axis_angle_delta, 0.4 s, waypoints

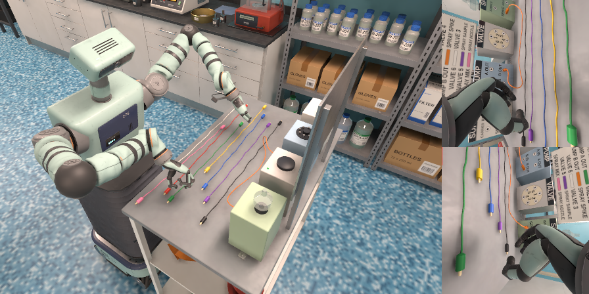R 452 -54 85, 27 -41 -87, 83 55 0, 12, tips 15 22 90, 15 57 91, 5 36 62. L 448 422 86, 26 43 -86, -85 53 0, 13, tips 14 -22 90, 15 -57 92, 5 -37 62. Base. Camera 892 -504 864, -39 62 -68, 84 54 1

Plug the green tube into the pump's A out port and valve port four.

right position: -4.7 -2.3 -4.1; rotation: -0.03 0.00 -1.00 28.4; gripper: 1.2; thumb: 0.0 0.0 0.0; index: 0.0 0.0 0.0; middle: 0.0 0.0 0.0
left position: -4.7 4.0 -4.1; rotation: 0.01 0.00 1.00 27.1; gripper: 1.3; thumb: 0.0 0.0 0.0; index: 0.0 0.0 0.0; middle: 0.0 0.0 -0.1
base: 0.0 0.0 0.0
